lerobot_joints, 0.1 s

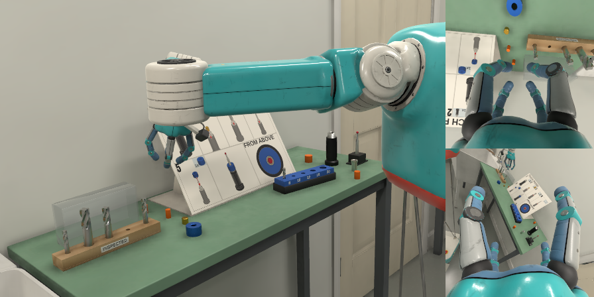R joints 16 37 20 117 -65 86 -122, 378 -257 310, 16 97 -17, 97 -19 -14, 126, tips 0 -73 123, 72 0 123, 0 72 123, -72 0 123. L joints -20 90 20 112 76 -74 8, 369 583 184, 33 17 -93, -93 20 -30, 37, tips 0 25 123, 25 0 123, 0 -25 123, -25 0 123. Torso joints 516. Base. Camera -744 698 493, 94 -21 -26, -23 -97 -6
{"right_j1.pos": 16.0, "right_j2.pos": 37.1, "right_j3.pos": 19.8, "right_j4.pos": 116.5, "right_j5.pos": -65.2, "right_j6.pos": 86.0, "right_j7.pos": -122.4, "right_grip.pos": 100, "right_thumb_x.pos": 0.0, "right_thumb_y.pos": -72.6, "right_thumb_z.pos": 123.2, "right_index_x.pos": 72.4, "right_index_y.pos": 0.0, "right_index_z.pos": 123.3, "right_middle_x.pos": 0.0, "right_middle_y.pos": 72.4, "right_middle_z.pos": 123.3, "right_ring_x.pos": -72.4, "right_ring_y.pos": 0.0, "right_ring_z.pos": 123.3, "left_j1.pos": -20.5, "left_j2.pos": 90.2, "left_j3.pos": 20.3, "left_j4.pos": 111.6, "left_j5.pos": 75.6, "left_j6.pos": -73.9, "left_j7.pos": 7.9, "left_grip.pos": 29, "left_thumb_x.pos": 0.0, "left_thumb_y.pos": 24.6, "left_thumb_z.pos": 122.8, "left_index_x.pos": 25.0, "left_index_y.pos": 0.0, "left_index_z.pos": 123.3, "left_middle_x.pos": 0.0, "left_middle_y.pos": -25.4, "left_middle_z.pos": 123.4, "left_ring_x.pos": -25.2, "left_ring_y.pos": 0.0, "left_ring_z.pos": 123.3, "t1.pos": 516.2, "forward.pos": 0.0, "left.pos": 0.0, "turn_left.pos": 0.0}

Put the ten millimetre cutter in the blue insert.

{"right_j1.pos": 16.0, "right_j2.pos": 37.3, "right_j3.pos": 19.8, "right_j4.pos": 116.6, "right_j5.pos": -65.2, "right_j6.pos": 85.8, "right_j7.pos": -122.3, "right_grip.pos": 100, "right_thumb_x.pos": 0.0, "right_thumb_y.pos": -72.5, "right_thumb_z.pos": 123.2, "right_index_x.pos": 72.3, "right_index_y.pos": 0.0, "right_index_z.pos": 123.3, "right_middle_x.pos": 0.0, "right_middle_y.pos": 72.3, "right_middle_z.pos": 123.3, "right_ring_x.pos": -72.3, "right_ring_y.pos": 0.0, "right_ring_z.pos": 123.3, "left_j1.pos": -28.0, "left_j2.pos": 84.9, "left_j3.pos": 30.3, "left_j4.pos": 107.1, "left_j5.pos": 73.5, "left_j6.pos": -76.2, "left_j7.pos": 0.7, "left_grip.pos": 29, "left_thumb_x.pos": 0.0, "left_thumb_y.pos": 24.6, "left_thumb_z.pos": 122.7, "left_index_x.pos": 25.3, "left_index_y.pos": 0.0, "left_index_z.pos": 123.4, "left_middle_x.pos": 0.0, "left_middle_y.pos": -25.3, "left_middle_z.pos": 123.5, "left_ring_x.pos": -25.6, "left_ring_y.pos": 0.0, "left_ring_z.pos": 122.7, "t1.pos": 515.3, "forward.pos": 0.0, "left.pos": 0.0, "turn_left.pos": 0.0}
